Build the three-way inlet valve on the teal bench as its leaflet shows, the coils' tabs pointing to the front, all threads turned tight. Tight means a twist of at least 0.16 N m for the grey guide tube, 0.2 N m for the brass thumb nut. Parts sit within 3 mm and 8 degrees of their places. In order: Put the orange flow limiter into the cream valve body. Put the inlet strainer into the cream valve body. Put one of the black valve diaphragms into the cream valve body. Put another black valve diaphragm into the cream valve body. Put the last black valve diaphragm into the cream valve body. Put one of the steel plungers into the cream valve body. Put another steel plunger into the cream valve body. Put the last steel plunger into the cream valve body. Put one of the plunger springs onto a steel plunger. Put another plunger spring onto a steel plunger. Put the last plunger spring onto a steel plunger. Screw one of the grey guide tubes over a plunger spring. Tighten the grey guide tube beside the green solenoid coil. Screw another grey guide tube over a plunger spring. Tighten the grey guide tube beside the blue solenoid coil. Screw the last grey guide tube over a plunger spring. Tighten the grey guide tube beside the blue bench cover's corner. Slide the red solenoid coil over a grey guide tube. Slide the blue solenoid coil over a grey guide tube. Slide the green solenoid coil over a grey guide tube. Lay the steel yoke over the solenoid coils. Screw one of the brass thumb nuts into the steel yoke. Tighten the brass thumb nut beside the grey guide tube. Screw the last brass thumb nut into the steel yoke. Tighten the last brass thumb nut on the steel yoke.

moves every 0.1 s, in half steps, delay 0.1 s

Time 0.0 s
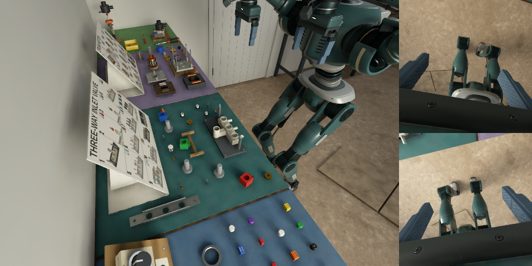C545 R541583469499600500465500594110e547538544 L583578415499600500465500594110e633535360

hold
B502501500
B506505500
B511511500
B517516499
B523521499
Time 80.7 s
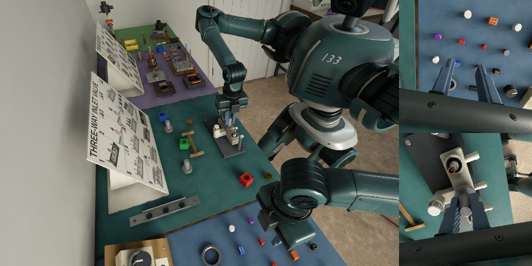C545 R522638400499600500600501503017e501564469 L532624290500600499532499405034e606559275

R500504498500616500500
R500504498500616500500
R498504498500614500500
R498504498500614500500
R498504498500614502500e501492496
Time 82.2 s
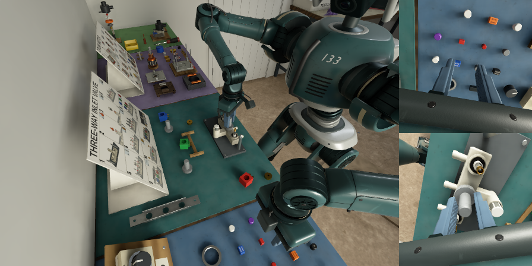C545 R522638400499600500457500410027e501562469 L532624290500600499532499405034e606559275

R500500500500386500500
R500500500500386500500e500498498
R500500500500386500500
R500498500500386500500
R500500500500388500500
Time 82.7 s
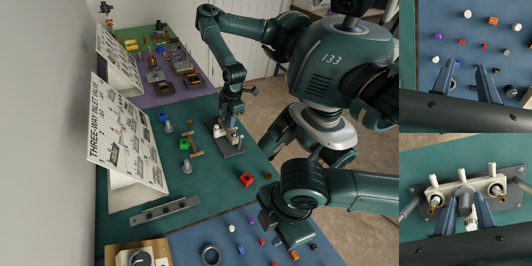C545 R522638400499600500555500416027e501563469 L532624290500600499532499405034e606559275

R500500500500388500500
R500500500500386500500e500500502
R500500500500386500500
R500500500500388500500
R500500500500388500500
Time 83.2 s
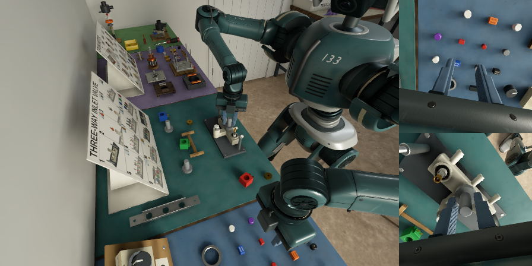C545 R522638400499600500600501502027e501564469 L532624290500600499532499405034e606559275

R500500500500388500500e500500502
R500500500500386500500
R500500500500388500500
R500500500500388500500
R500500500500388500500e500500502
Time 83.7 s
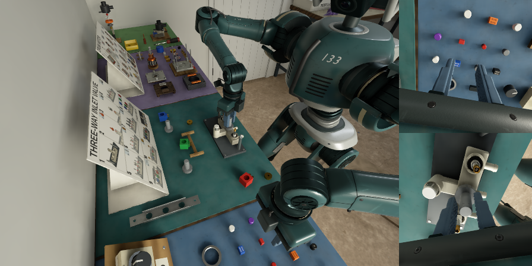C545 R522638400499600499551501586027e501565470 L532624290500600499532499405034e606559275

R500500500502386500500
R500500500502388500500
R500500500500386500500
R500500500500388498500e500500502
R500500500500386500500
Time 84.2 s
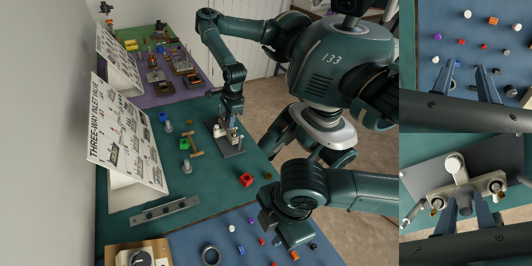C545 R522638400499600500454500589027e501566470 L532624290500600499532499405034e606559275

R500498500500386500500
R500500500500386500500
R500500500500386500500e500500498
R500500500500394500500
R500498500500432500500
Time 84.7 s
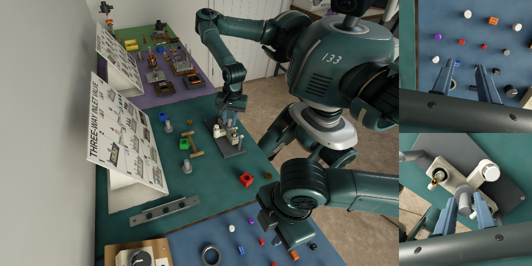C545 R522638400500600499400500509027e501566470 L532624290500600499532499405034e606559275

R500500500500474500500
hold
hold
R500500500500546500484
R500500500500590500500e500496500
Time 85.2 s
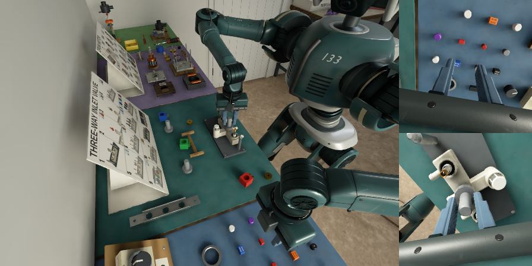C545 R522638400500600499400500509024e501566470 L532624290500600499532499405034e606559275

R500500500500610500500
R500500500500612500500
R500500500500616500500e502492498
R500500500500616500493
R500500500500612500500
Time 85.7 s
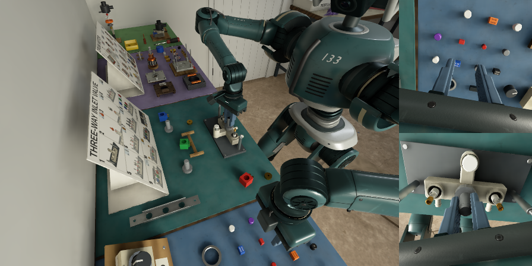C545 R522638400499600500455500589017e501565470 L532624290500600499532499405034e606560275

R500500500500612500500
R500500500500612500500
R500500500500614500500e500494498
R500500500500614500500
R500500500500614500500
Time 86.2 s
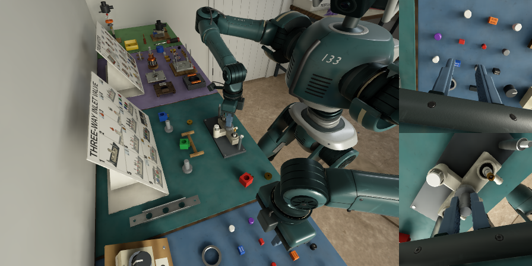C545 R522638400499600500560501580017e501565469 L532624290500600499532499405034e606559275

R500500500500614500500
R500500500500614500500e500494498
R500500500500612500500
R500500500500614500500
R500500500500614500500e500496500
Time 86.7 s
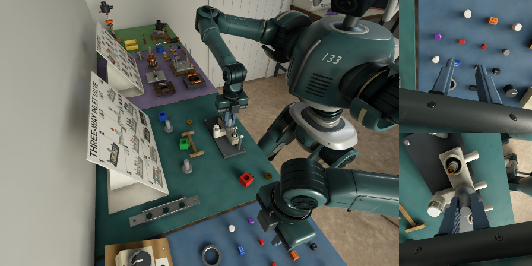C545 R522638400499600500600501502017e501564469 L532624290500600499532499405034e606559275

R500500500500614500500
R500500500500614500500
R500500500500614500500e503492496
R500500500500614500500
R500500500500614500500
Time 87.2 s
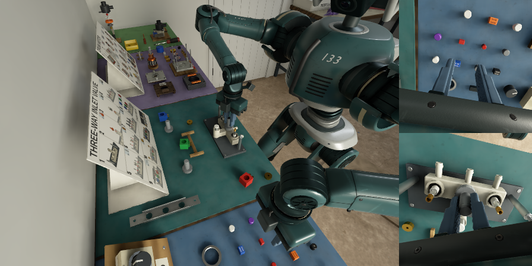C545 R522638400500600500554500416017e501563469 L532624290500600499532499405034e606559275

R500500500500614500500
R500500500500612500500
R500500500500612500500e500494498
R500500500500614500500
R500500500500614500500
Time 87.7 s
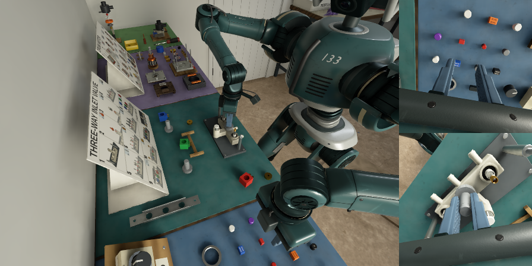C545 R522638400500600500458500409017e501562469 L532624290500600499532499405034e606559275

R500500500500600500510e503492496
R500500500500522500500
R500500500500440500500
R500500500500394500500
R500500500500386500500
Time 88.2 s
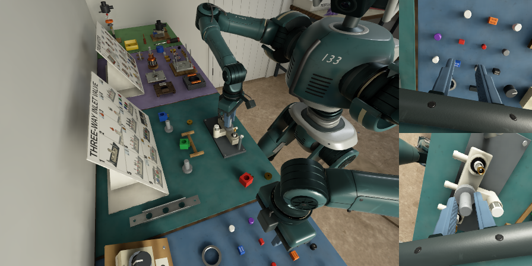C545 R522638400500600500458500409027e501562469 L532624290500600499532499405034e606559275

R500500500500384500500e500500500
R500500500500384500500
R500500500500384500500
R500500500500386500500
R498500500500386500500e500498498
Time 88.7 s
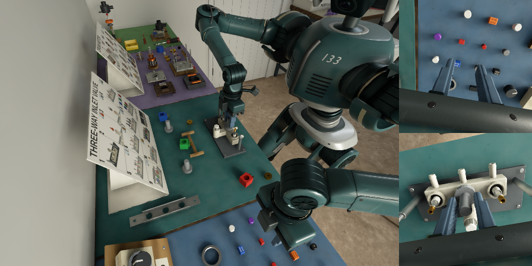C545 R522638400500600500556500417027e501563469 L532624290500600499532499405034e606559275

R500500500500384500500
R500500500500384500500
R500500500500384500500
R500500500500386500500
R500500500500386500500e500500502
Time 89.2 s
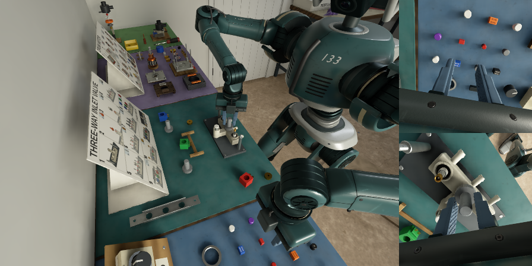C545 R522638400499600500600501506027e501564469 L532624290500600499532499405034e606559275

R500500500500386500500
R500500500500386500500
R500500500500386500500
R500500500500394500500e500500500
R500500500500432500500
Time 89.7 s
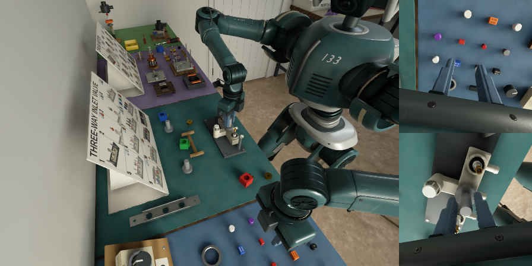C545 R522638400499600500548501587027e501565469 L532624290500600499532499405034e606559275

R500500500500472500500
hold
hold
R500500500500534498484
R500500500500568498500
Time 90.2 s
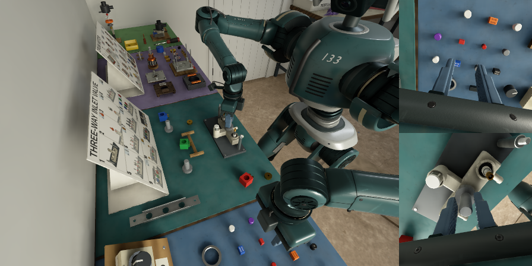C545 R522638400499600500545501590027e501565469 L532624290500600499532499405034e606559275

R500500500500584500500
R500500500500584500500e503492496
R500500498500584500500
R500500498500582500493
R500500498500576500500
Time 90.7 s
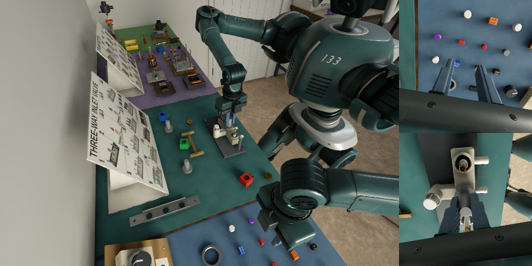C545 R522638400500600500594500535017e501564469 L532624290500600499532499405034e606560275

R500500498500570500500
R500500498500566500500
R500500498500564500500
R500500498500564500500
R500500498500566500500e501492496
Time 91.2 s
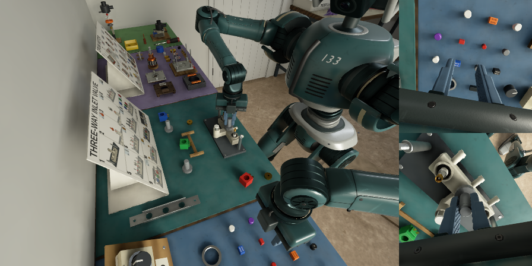C545 R522638400500600500597500476017e501565469 L532624290500600499532499405034e606560275

R500500498500566500500
R500500498500566500500
R498500498500564500500
R498500498500564500500
R498500498500564500500
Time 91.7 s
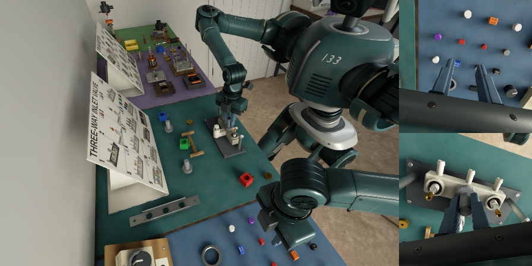C545 R522638400500600500568500426017e501564469 L532624290500600499532499405034e606559275

R498500500500564500500
R498500500500564500500e500494498
R500500500500562500500
R500500500500550500500
R500500500500484500500 L500500500
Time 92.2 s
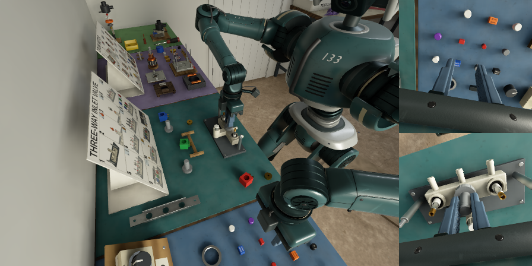C545 R521638400499600500521500402018e501563469 L532624290500600499532499405034e606559275

R502500500
hold
hold
hold
R500500500500498500528
hold
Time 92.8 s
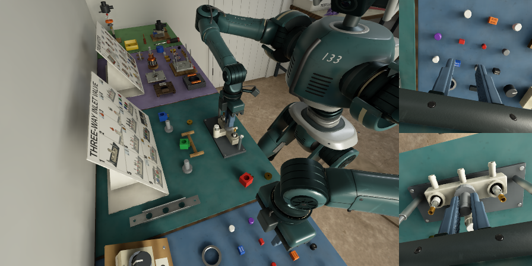C545 R522638400499600500535500406018e501563469 L532624290500600499532499405034e606559275

hold
hold
hold
hold
R500500500500484500500
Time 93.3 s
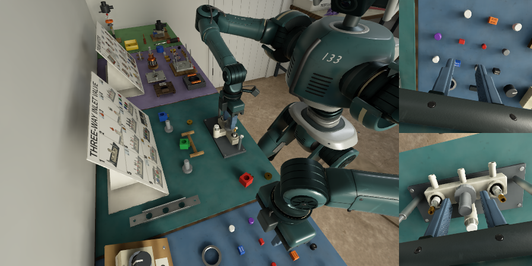C545 R522638400499600500536500407045e501563469 L532624290500600499532499405034e606559275

R500500500500448500500
R500500500500414500500
R500500500500400500500e500502502
R500500500500398500500
R500500500500400500500
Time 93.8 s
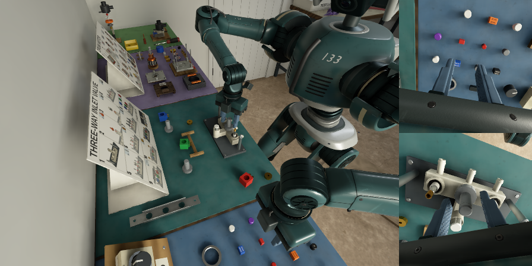C545 R522638400499600500587500452045e501564469 L532624290500600499532499405034e606559275

R500504500500412500500e500500500
R500516500500450500500
R500524500500484500500
R500524500
R500518500
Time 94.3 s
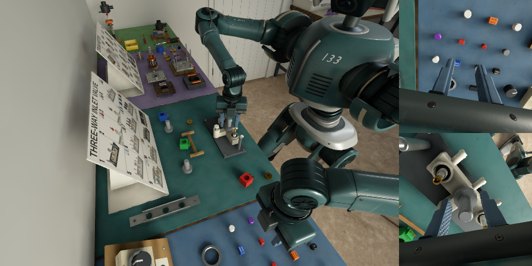C545 R522642400499600500599501490045e501566469 L532624290500600499532499405034e606559275

hold
R500502500
R500500500500500500481
hold
hold
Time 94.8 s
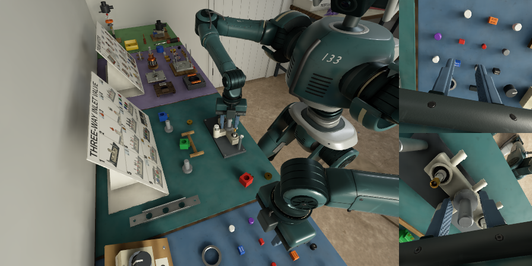C545 R522643400499600500599501490036e501567468 L532624290500600499532499405034e606559275

hold
hold
hold
R500500500500520500500
R500500500500540500500
R500500500500552500500
